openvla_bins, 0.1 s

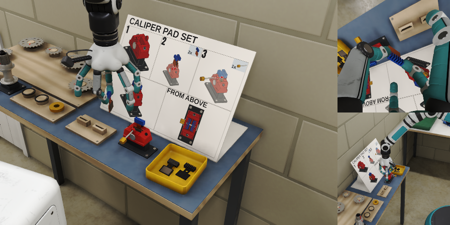R -153 -46 972, -2 83 56, 43 -50 75, 63, tips 0 -22 146, 82 -27 147, 12 18 146, -43 60 147, -71 -23 147. Base. Camera 662, 3 -82 -57

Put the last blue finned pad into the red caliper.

136 130 124 129 99 109 77 128 128 128 128 128 128 128 128 128 128 128 128 128 128 128 128 128 128
